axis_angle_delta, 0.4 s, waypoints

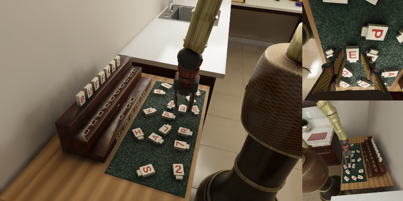R 393 242 53, 12 -31 -94, 93 37 -1, 42. Camera 76 970 645, 45 -67 -60, -81 -59 5

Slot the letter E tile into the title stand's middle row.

position: 0.2 -0.1 -1.6; rotation: -0.71 -0.71 -0.01 0.7
